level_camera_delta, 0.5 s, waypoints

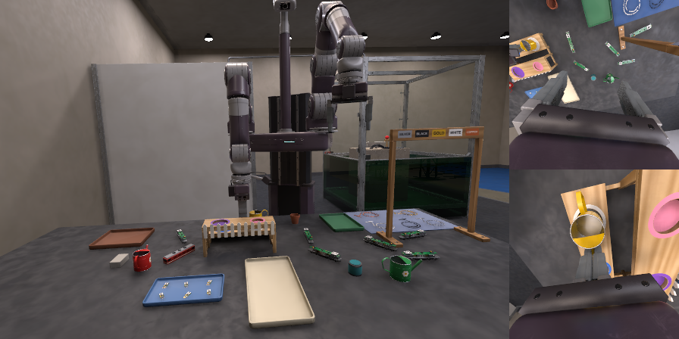R -50 276 818, 0 100 1, 5 1 -100, 5. L 282 -21 730, 0 100 0, 92 0 -38, 94. Base. Camera 352, 0 13 99, 100 3 0

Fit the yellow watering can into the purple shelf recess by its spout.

R485429488501509500495 L500500500500500500500 B500500500
